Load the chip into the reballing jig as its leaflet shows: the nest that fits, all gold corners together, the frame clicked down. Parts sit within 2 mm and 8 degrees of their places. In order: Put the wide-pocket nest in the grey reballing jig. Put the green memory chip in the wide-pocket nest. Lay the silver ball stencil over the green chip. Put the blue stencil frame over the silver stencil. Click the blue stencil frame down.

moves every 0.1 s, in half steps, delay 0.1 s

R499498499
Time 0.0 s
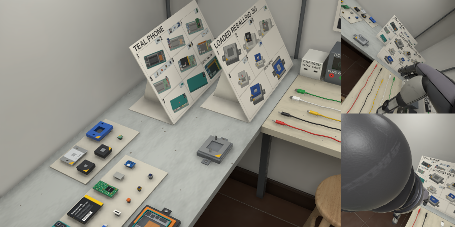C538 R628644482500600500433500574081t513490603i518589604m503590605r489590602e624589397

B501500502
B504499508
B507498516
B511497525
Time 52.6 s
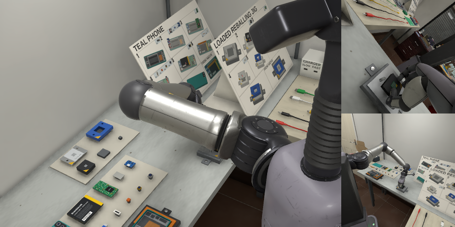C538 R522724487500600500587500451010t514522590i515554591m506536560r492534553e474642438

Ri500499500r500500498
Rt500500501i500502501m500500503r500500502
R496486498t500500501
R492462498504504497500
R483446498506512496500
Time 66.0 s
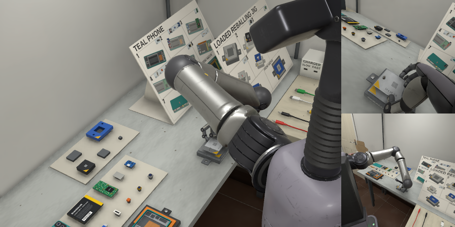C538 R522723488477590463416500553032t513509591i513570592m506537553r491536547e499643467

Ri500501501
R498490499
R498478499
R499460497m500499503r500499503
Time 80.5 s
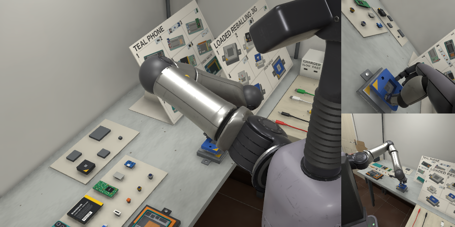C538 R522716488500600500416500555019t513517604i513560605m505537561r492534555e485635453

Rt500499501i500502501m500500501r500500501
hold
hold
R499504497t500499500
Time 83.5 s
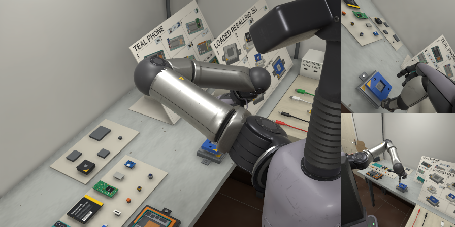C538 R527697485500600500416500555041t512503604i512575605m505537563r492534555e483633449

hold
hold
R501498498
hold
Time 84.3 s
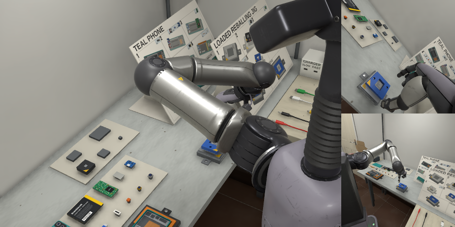C538 R528696484500600500416500555041t512503604i512575605m505537563r492534555e483633449

hold
hold
hold
hold
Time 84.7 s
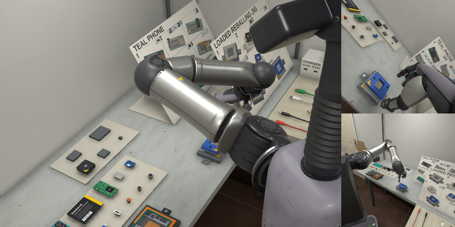C538 R528696484500600500416500555041t512503604i512575605m506537563r492534555e483633449

done
